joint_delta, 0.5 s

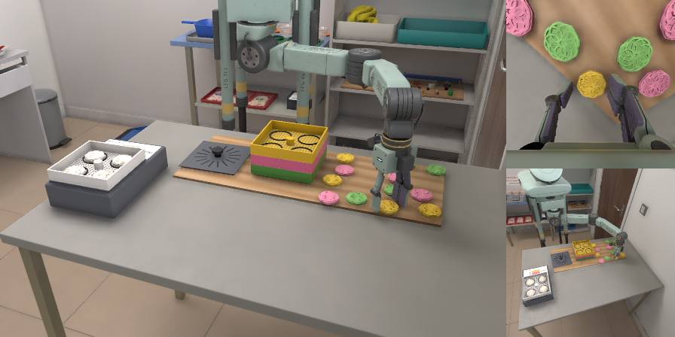R joints -70 92 86 65 90 95 149, 736 392 34, 0 0 -100, -59 81 0, 60. Torso joints 618. Base. Camera 1719 247 656, -86 -16 -49, -17 99 -2

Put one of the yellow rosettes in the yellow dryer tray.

R499497502501502497500487 B500500500
